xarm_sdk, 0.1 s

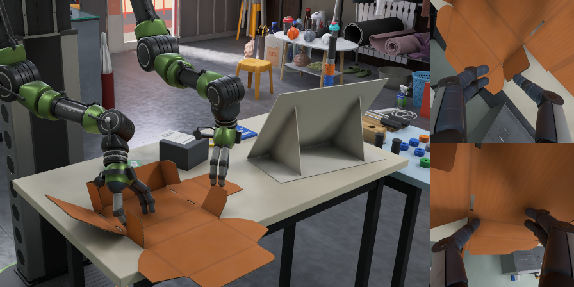R 594 -63 822, 35 24 -91, -47 88 5, 76, tips 0 -47 146, 12 46 147, -12 46 147. L 658 148 889, 29 -35 -89, -56 69 -46, 41, tips 0 27 144, 12 -31 146, -12 -30 146. Base. Camera 1690 -741 1555, -71 60 -38, 63 77 3
right.set_servo_cartesian([594.5, -63.2, 822.3, 176.9, 24.7, -153.1])
right.set_gripper_position(512)
right.move_thumb(0.0, -47.1, 145.7)
right.move_index(11.5, 45.9, 146.5)
right.move_middle(-11.5, 45.9, 146.6)
left.set_servo_cartesian([658.4, 147.8, 889.1, -152.6, 0.4, -141.0])
left.set_gripper_position(274)
left.move_thumb(0.0, 27.4, 144.2)
left.move_index(11.5, -30.6, 146.2)
left.move_middle(-11.5, -30.1, 146.4)
base.move(0.0, 0.0, 0.0)

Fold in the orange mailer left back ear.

right.set_servo_cartesian([593.9, -63.6, 812.0, 177.0, 24.2, -153.1])
right.set_gripper_position(532)
right.move_thumb(0.0, -47.8, 146.1)
right.move_index(11.5, 50.2, 147.5)
right.move_middle(-11.5, 46.3, 146.6)
left.set_servo_cartesian([659.8, 144.4, 884.3, -151.9, 0.1, -141.1])
left.set_gripper_position(265)
left.move_thumb(0.0, 25.7, 144.5)
left.move_index(11.5, -30.9, 146.3)
left.move_middle(-11.5, -30.4, 146.4)
base.move(0.0, -0.1, 0.0)
